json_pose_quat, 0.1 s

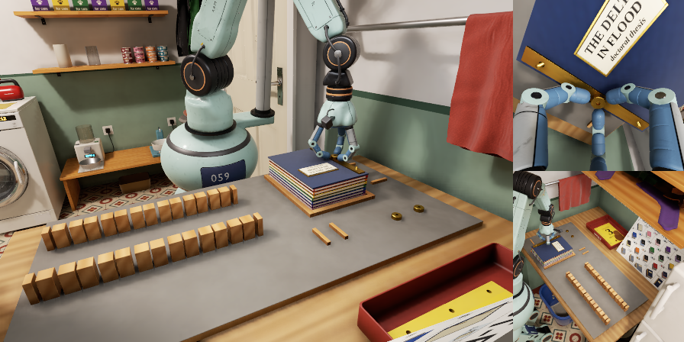R 304 221 78, 0 0 -100, -99 -13 0, 24, tips 0 -21 132, 17 10 132, -18 10 132. Base. Camera 884 -243 363, -84 36 -40, 41 91 -4
{"arm": {"position": [0.304, 0.221, 0.078], "rotation": [0.000, 0.750, -0.661, -0.001], "gripper": 0.024, "thumb": [0.000, -0.021, 0.132], "index": [0.017, 0.010, 0.132], "middle": [-0.018, 0.010, 0.132]}, "base": [0.000, 0.000, 0.000]}

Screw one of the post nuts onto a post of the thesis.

{"arm": {"position": [0.304, 0.221, 0.077], "rotation": [-0.002, 0.854, -0.520, -0.001], "gripper": 0.016, "thumb": [0.000, -0.016, 0.132], "index": [0.013, 0.008, 0.132], "middle": [-0.014, 0.008, 0.132]}}
